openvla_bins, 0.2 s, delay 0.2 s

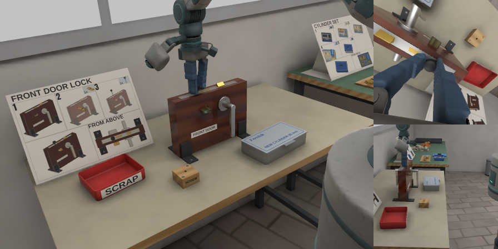R 24 -115 1077, 7 89 45, -66 38 -65, 23. Camera 1379, -7 -89 -44

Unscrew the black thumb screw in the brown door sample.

132 127 128 121 48 88 1
